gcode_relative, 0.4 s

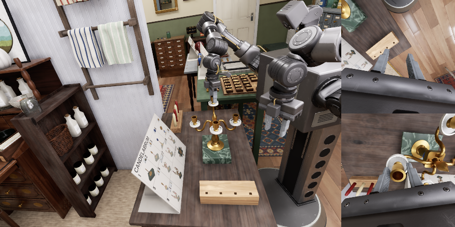R 386 -185 280, 1 4 -100, 1 100 4, 38. L 339 259 362, -1 -3 -100, -40 92 -2, 41. Base. Camera 718 703 780, -8 -86 -51, -97 18 -15

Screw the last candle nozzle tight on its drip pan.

T1 G91 G1 X0.0 Y0.0 Z0.0 A-0.1 B0.1 C-1.7 S17.2
